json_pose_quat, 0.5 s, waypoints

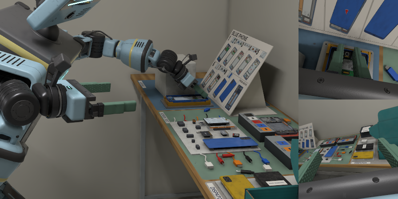R 373 -396 297, 85 53 -7, 52 -85 -8, 110. L 633 566 38, 73 17 -66, 22 -98 -1, 18. Base. Camera 471 -1390 585, -3 96 -28, 100 3 1
{"right": {"position": [0.373, -0.396, 0.297], "rotation": [0.214, -0.711, -0.170, -0.648], "gripper": 0.110}, "left": {"position": [0.633, 0.566, 0.038], "rotation": [0.049, -0.907, -0.099, -0.407], "gripper": 0.018}, "base": [0.000, 0.000, 0.000]}

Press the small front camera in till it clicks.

{"left": {"position": [0.632, 0.566, 0.048]}}
